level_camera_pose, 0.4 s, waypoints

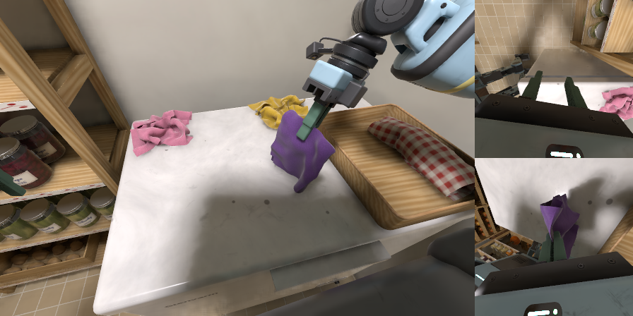R 135 250 294, -35 91 -23, 74 42 53, 3. L -356 260 140, 0 100 0, 0 0 100, 45. Base. Camera 392, 0 74 67, 100 0 0
R534563323465591477574542553003 L411565285500600500500500600045 B500500500

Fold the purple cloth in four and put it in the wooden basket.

R541554322476594475563535569000
